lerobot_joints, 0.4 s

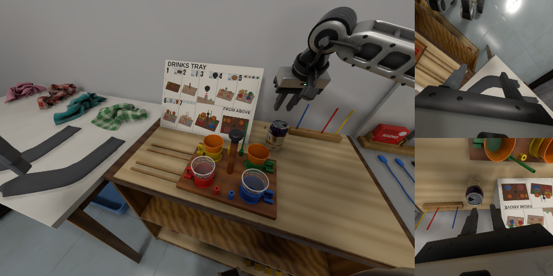R joints 101 68 -85 107 -98 92 -125, 472 -340 216, 33 -9 -94, 28 96 1, 28. L joints 118 71 -95 119 -71 105 -131, 345 300 243, 0 0 -100, 0 100 0, 75. Torso joints 345. Base. Head -13 41. Camera 122 -18 445, 73 -16 -66, -22 -98 0
{"right_j1.pos": 101.2, "right_j2.pos": 67.5, "right_j3.pos": -85.5, "right_j4.pos": 107.4, "right_j5.pos": -97.8, "right_j6.pos": 91.5, "right_j7.pos": -124.6, "right_grip.pos": 25, "left_j1.pos": 118.2, "left_j2.pos": 71.4, "left_j3.pos": -94.6, "left_j4.pos": 118.6, "left_j5.pos": -70.9, "left_j6.pos": 105.0, "left_j7.pos": -130.6, "left_grip.pos": 68, "t1.pos": 344.5, "forward.pos": 0.0, "left.pos": 0.0, "turn_left.pos": 0.0, "pan.pos": -12.7, "tilt.pos": 41.3}

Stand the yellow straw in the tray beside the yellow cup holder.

{"right_j1.pos": 98.9, "right_j2.pos": 73.9, "right_j3.pos": -85.1, "right_j4.pos": 96.7, "right_j5.pos": -102.5, "right_j6.pos": 91.8, "right_j7.pos": -125.0, "right_grip.pos": 25, "left_j1.pos": 118.3, "left_j2.pos": 71.3, "left_j3.pos": -94.6, "left_j4.pos": 118.6, "left_j5.pos": -70.9, "left_j6.pos": 105.0, "left_j7.pos": -130.5, "left_grip.pos": 68, "t1.pos": 344.5, "forward.pos": 0.0, "left.pos": 0.0, "turn_left.pos": 0.0, "pan.pos": -12.6, "tilt.pos": 41.2}
